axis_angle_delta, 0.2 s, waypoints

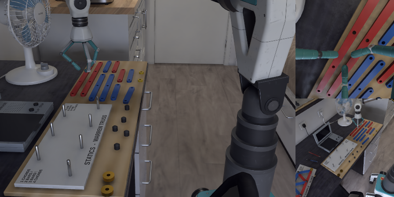R 524 -454 26, 0 0 -100, -97 25 0, 31, tips 0 -22 168, 19 11 168, -19 11 167. Base. Camera 495 778 513, -16 -88 -44, -98 19 0

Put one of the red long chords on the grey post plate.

position: 0.0 0.0 -0.3; thumb: 0.0 0.0 0.0; index: 0.0 0.0 0.0; middle: 0.0 0.1 0.1
base: 0.0 0.0 0.0
